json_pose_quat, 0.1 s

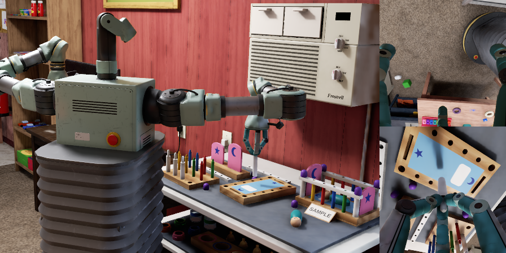R 374 -445 170, 0 0 -100, -69 72 0, 4, tips 0 -9 146, 9 6 146, -9 5 147. L 369 372 288, 0 0 -100, 0 -100 0, 142, tips 0 82 147, 71 -41 147, -71 -41 147. Base. Camera -1393 -652 669, 94 25 -23, 26 -97 2
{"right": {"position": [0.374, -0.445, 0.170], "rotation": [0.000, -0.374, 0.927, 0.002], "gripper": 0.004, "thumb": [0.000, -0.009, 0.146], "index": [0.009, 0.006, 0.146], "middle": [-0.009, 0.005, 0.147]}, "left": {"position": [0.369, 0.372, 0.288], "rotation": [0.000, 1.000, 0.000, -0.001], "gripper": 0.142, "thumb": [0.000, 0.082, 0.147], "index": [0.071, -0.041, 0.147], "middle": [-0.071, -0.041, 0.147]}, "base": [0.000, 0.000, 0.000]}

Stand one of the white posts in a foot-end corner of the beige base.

{"right": {"position": [0.386, -0.517, 0.168], "rotation": [0.000, -0.375, 0.927, -0.002], "gripper": 0.000, "thumb": [0.000, 0.003, 0.140], "index": [-0.006, -0.004, 0.136], "middle": [0.007, -0.004, 0.136]}}
